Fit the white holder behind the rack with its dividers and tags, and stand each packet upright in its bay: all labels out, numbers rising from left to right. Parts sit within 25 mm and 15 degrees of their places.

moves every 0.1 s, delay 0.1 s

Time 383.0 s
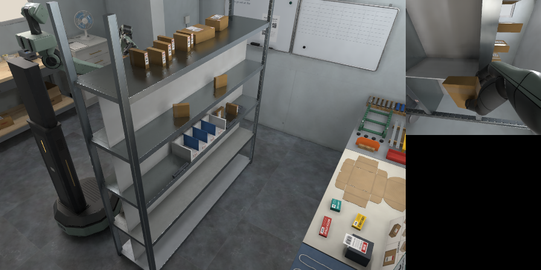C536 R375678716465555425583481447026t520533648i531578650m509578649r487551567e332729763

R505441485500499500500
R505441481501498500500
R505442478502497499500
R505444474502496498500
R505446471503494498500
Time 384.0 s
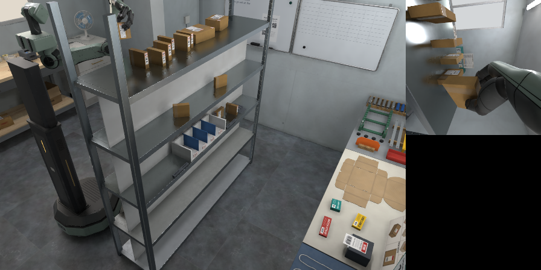C536 R383619687480563425592485463026t520534648i531578650m509578649r487551567e344669741

R511473456503482500500
R510479458502480500500
R510485460502479501500
R511490462503479502500
R510495463503479502500
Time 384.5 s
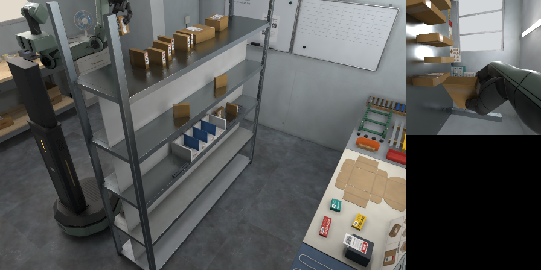C536 R390606664504567425599490496026t520534648i531578650m509578649r487551567e337652713

R509499465502479502500
R509504466502478502500
R509512468503477502500
R508516469503476502500
R508524470502474503500
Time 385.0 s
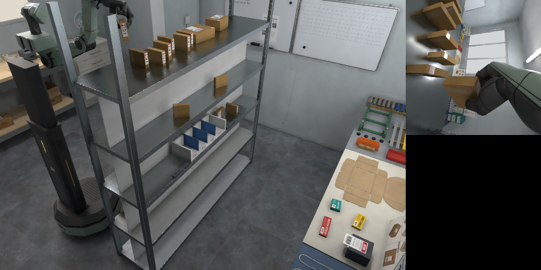C536 R396609646528570435593495535026t520534648i531578650m509578649r487551567e324645689

R507534472502472503500
R506544476503472503500
R504550481503474504500
R503550488502478503500
R502540495501485502500
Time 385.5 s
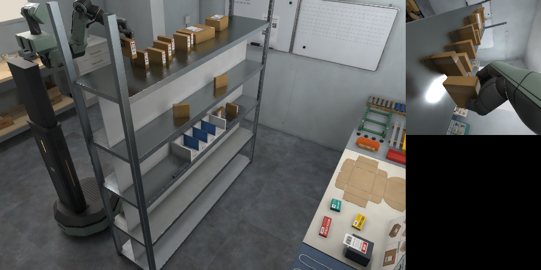C536 R400630634550575457566499575026t520534648i531578650m509578649r487551567e314648671

R501525498501491502500
R500511501
hold
hold
hold
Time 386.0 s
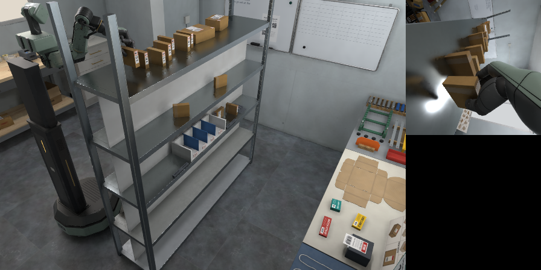C536 R400639633553576464557499582026t520534648i531578650m509578649r487551567e313654667

R501511501501499501500
R502522502501498501500
R502525501501499501500
R501522500
R499518501
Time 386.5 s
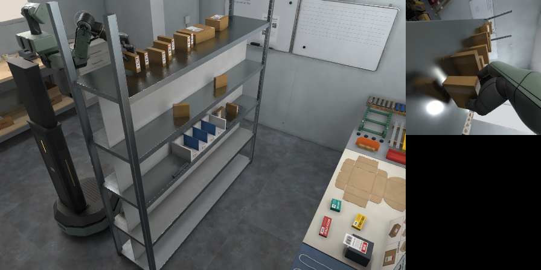C536 R401647634553578465556499583026t520534648i531578650m509578649r487551567e315662666

R499512501
R499505501
hold
hold
hold
Rt501508498i499495499m499496499
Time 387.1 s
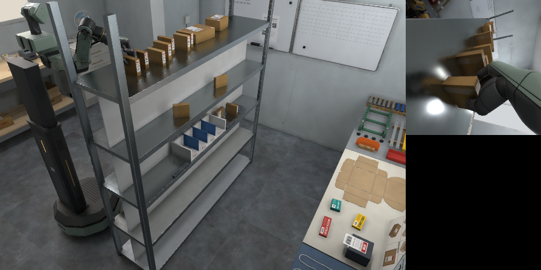C536 R401652634553578466555499583026t520534648i531578650m509578649r487551567e316669665

Rt499500500i500499500m500499500
R500500500t500499500i500501500m500501500
R500499499
R499499499t501500500i500501500m500501500
R499497500t500499500i500501500m500501500
R496487503t500495500i500506500m500505500r500500501
R492475506t500492500i500509500m500508500r500498506
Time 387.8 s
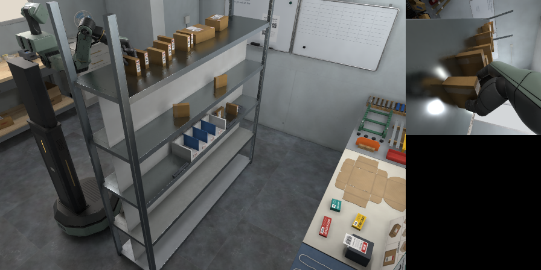C536 R401651634553578466555499583030t520531649i531580650m508580650r487551567e316669665

R489468508m500507500
R488467508m500504500r500499507
R493478504r500499507
R498493501
hold
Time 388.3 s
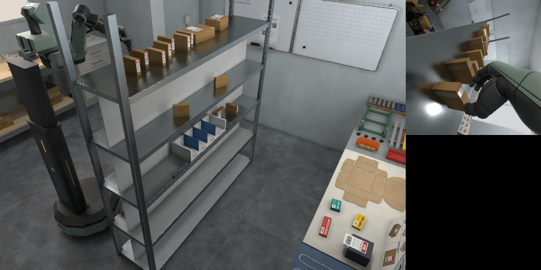C536 R396637637553578466555499583047t519523649i531589650m508589650r487549576e313656667

Rr500500501
Rr500500501
hold
R498498501
R498498501
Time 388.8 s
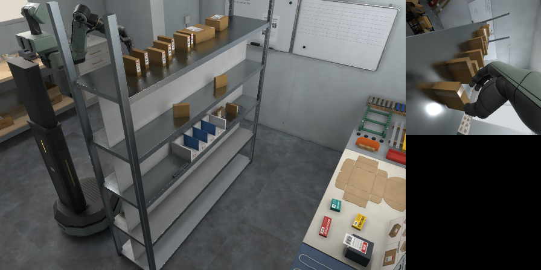C536 R396637637553578466555499583047t519523649i531589650m508589650r487548580e313656666

hold
hold
R498503501500501498500
R493505504501503495500
R488506507502504494500
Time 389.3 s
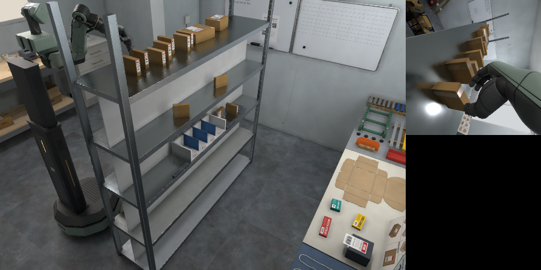C536 R396637637554577465556499583047t519523649i531589650m508589650r487548580e314658666

R484507509502504494500
R483507510502504494500
R482507511502504494500
R478508514503504494500
R475509515503505493500
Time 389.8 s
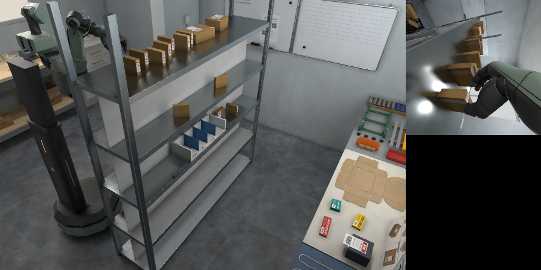C536 R388640642560571463562489578047t520523649i531589650m508589650r487548580e314679661

R473510515503505493500
R471511516504505494500
R468513518506506493500
R467514519507507493500
R466518519507508493500
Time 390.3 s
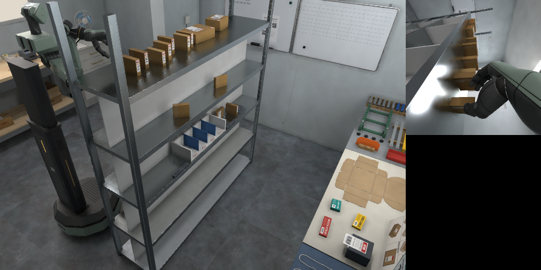C536 R373646651566564460567474569047t520523649i531589650m508589650r487548580e309698657

R464522520509509493500
R463527520511510493500
R464535517515511494500
R466544515519512495500
R474551510522512498500
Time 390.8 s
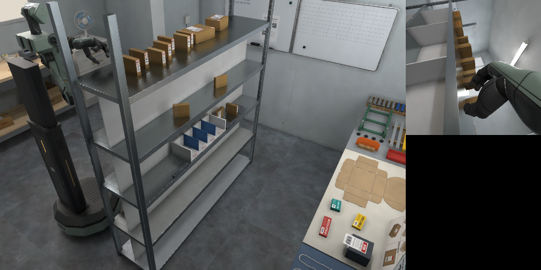C536 R353660661567562460573453549047t520523649i531589650m508589650r487548580e300720655

R483556504525511500500
R492559499526510501500
R497560495527510503500
R500560493526510504500
R503560492525510504500
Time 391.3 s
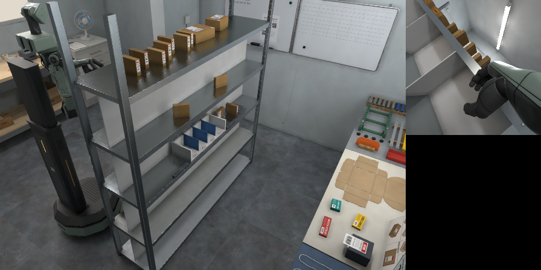C536 R344691664561576478578438506047t520523649i531589650m508589650r487548580e286751667

R505560492525510504500
R506560492524510504500
R507560493523511503500
R506561495522512503500
R503561499520514503500
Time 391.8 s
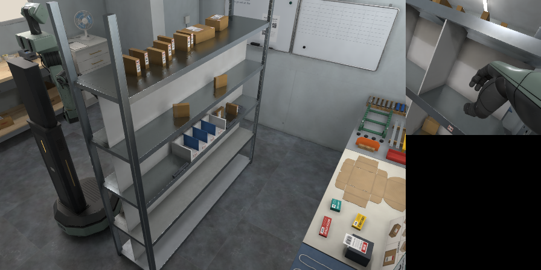C536 R347725660554584506579451464047t520523649i531589650m508589650r487548580e274773688

R501559505518517503500
R497555511514519503500
R493550516509520503500
R492545519505520502500
R493541521503520502500
